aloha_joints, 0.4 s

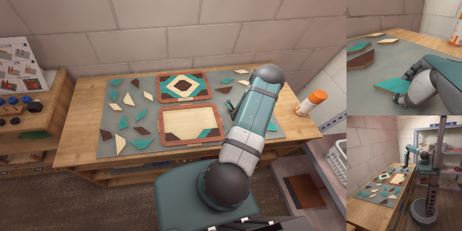R joints 41 70 101 -41 51, 530 -365 27, 58 11 -81, 18 -98 -1, 20, tips 15 24 124, 16 73 126, 6 44 71. Torso joints 814. Base. Head -13 57. Camera 8 157 906, 53 -12 -84, -22 -98 0
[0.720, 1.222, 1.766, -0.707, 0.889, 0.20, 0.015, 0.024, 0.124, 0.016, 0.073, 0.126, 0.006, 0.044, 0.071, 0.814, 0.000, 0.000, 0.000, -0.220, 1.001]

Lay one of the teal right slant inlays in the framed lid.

[0.705, 1.088, 1.895, -0.696, 0.900, 0.05, 0.015, 0.028, 0.123, 0.015, 0.066, 0.125, 0.006, 0.044, 0.066, 0.814, 0.000, 0.000, 0.000, -0.219, 1.000]
